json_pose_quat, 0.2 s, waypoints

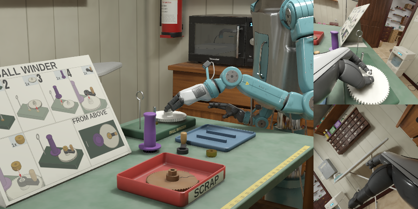R 220 -386 745, 89 46 5, 42 -86 29, 96, tips 15 -12 123, 21 106 124, 4 106 125. L 500 279 915, 63 -47 -61, -62 -78 -3, 6, tips 15 -32 124, 15 -61 125, 7 -45 63. Base. Camera 612 1784 1270, -4 -97 -22, -100 5 0
{"right": {"position": [0.220, -0.386, 0.745], "rotation": [0.066, -0.638, -0.258, -0.723], "gripper": 0.096, "thumb": [0.015, -0.012, 0.123], "index": [0.021, 0.106, 0.124], "middle": [0.004, 0.106, 0.125]}, "left": {"position": [0.500, 0.279, 0.915], "rotation": [0.130, 0.846, -0.301, 0.421], "gripper": 0.006, "thumb": [0.015, -0.032, 0.124], "index": [0.015, -0.061, 0.125], "middle": [0.007, -0.045, 0.063]}, "base": [0.000, 0.000, 0.000]}

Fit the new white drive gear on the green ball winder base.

{"left": {"position": [0.500, 0.279, 0.914], "rotation": [0.132, 0.848, -0.301, 0.416], "gripper": 0.007, "thumb": [0.016, -0.031, 0.124], "index": [0.015, -0.062, 0.125], "middle": [0.007, -0.045, 0.064]}}
